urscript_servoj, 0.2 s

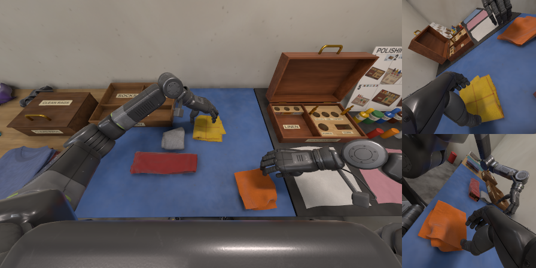R joints 70 100 -93 137 116 -42 -65, 225 -253 82, 2 13 -99, 17 98 13, 34, tips 15 22 124, 21 71 125, 4 71 125, -12 72 121, -27 73 110. L joints 59 23 -58 93 75 -72 -26, 461 -12 81, 2 -3 -100, -13 99 -3, 78, tips 15 0 124, 21 -93 125, 4 -94 125, -13 -94 122, -28 -95 107. Torso joints 296. Base. Head 0 54. Camera 81 -2 554, 55 0 -84, 0 -100 0
servoj([1.2263, 1.7383, -1.6300, 2.3907, 2.0267, -0.7286, -1.1357]) # right
rq_move(166) # right
set_thumb([0.015, 0.022, 0.124]) # right
set_index([0.021, 0.071, 0.125]) # right
set_middle([0.004, 0.071, 0.125]) # right
set_ring([-0.012, 0.072, 0.121]) # right
set_little([-0.027, 0.073, 0.110]) # right
servoj([1.0245, 0.4029, -1.0069, 1.6276, 1.3150, -1.2479, -0.4609]) # left
rq_move(47) # left
set_thumb([0.015, 0.000, 0.124]) # left
set_index([0.021, -0.093, 0.125]) # left
set_middle([0.004, -0.094, 0.125]) # left
set_ring([-0.013, -0.094, 0.122]) # left
set_little([-0.028, -0.095, 0.107]) # left
set_torso([0.296])
set_base([0.000, 0.000, 0.0000])
set_head([0.0001, 0.9506])

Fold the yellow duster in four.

servoj([1.2261, 1.7375, -1.6299, 2.3914, 2.0260, -0.7279, -1.1345]) # right
rq_move(164) # right
set_little([-0.027, 0.074, 0.110]) # right
servoj([1.0416, 0.3343, -1.0292, 1.5157, 1.3587, -1.2606, -0.6078]) # left
rq_move(46) # left
set_index([0.021, -0.094, 0.125]) # left
set_base([0.000, 0.000, 0.0001])
